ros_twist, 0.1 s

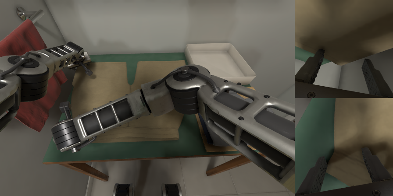R 311 251 799, 37 33 -87, 67 -74 0, 61. L 706 372 800, 53 33 -78, -53 85 0, 66. Base. Head 0 53. Camera 115 0 1275, 61 0 -79, 0 -100 0

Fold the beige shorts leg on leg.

right_twist: {linear: {x: 0.001, y: 0.000, z: -0.005}, angular: {x: 0.00, y: 0.00, z: 0.00}}
right_gripper: {position: 0.061}
left_twist: {linear: {x: 0.000, y: -0.001, z: -0.004}, angular: {x: 0.00, y: 0.00, z: 0.00}}
left_gripper: {position: 0.066}
cmd_vel: {linear: {x: 0.000, y: 0.000}, angular: {z: 0.00}}
head: {pan: 0.00, tilt: 0.00}
